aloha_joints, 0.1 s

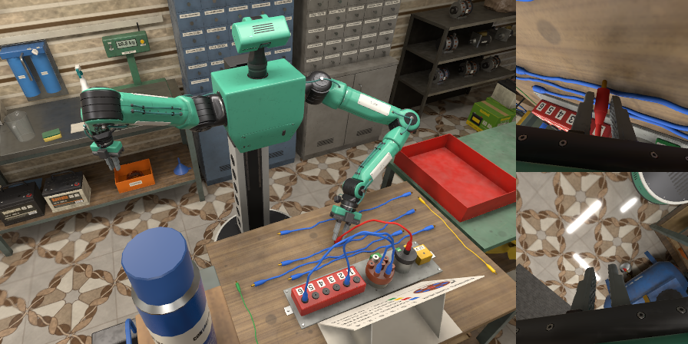R joints 136 45 78 126 75 55 40, -38 -618 239, 1 0 -100, 50 87 0, 17. L joints 58 55 -97 116 34 -32 65, 512 146 35, 43 -50 -75, 40 85 -34, 22. Torso joints 702. Base. Camera 1209 -430 1128, -72 26 -65, 36 93 -3
[1.013, 0.954, -1.689, 2.025, 0.595, -0.566, 1.135, 0.20, 2.375, 0.783, 1.355, 2.204, 1.315, 0.957, 0.698, 0.16, 0.702, 0.000, 0.000, 0.000]

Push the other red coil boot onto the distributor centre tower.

[1.014, 0.954, -1.690, 2.024, 0.596, -0.566, 1.134, 0.00, 2.375, 0.783, 1.356, 2.204, 1.315, 0.957, 0.698, 0.16, 0.702, 0.000, 0.000, 0.000]
